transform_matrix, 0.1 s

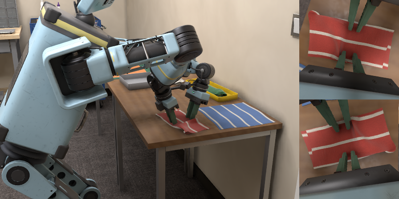R 463 -5 797, 33 5 -94, 15 -99 0, 13. L 550 10 798, -34 -6 -94, -14 99 -1, 22. Base. Camera -39 -1276 1381, 28 90 -34, 95 -30 -1
right matrix: 0.931 0.150 0.332 0.463 0.140 -0.989 0.052 -0.005 0.336 -0.002 -0.942 0.797; gripper: 0.013
left matrix: -0.931 -0.144 -0.337 0.550 -0.131 0.990 -0.060 0.010 0.342 -0.011 -0.940 0.798; gripper: 0.022
base: 0.000 0.000 0.000

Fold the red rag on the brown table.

right matrix: 0.931 0.150 0.332 0.463 0.140 -0.989 0.053 -0.004 0.336 -0.003 -0.942 0.805; gripper: 0.018
left matrix: -0.930 -0.144 -0.337 0.551 -0.132 0.989 -0.060 0.010 0.342 -0.011 -0.940 0.805
